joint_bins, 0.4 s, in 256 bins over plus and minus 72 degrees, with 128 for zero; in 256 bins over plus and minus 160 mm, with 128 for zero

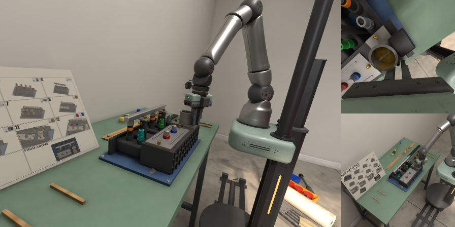R joints -23 18 31 128 -15 37 98, 281 296 107, 0 0 -100, -55 -84 0, 15. Torso joints 545. Base. Camera 136 960 311, 35 -90 -26, -91 -39 12

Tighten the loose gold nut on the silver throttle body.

138 130 140 128 121 129 78 35 128 128 128 128
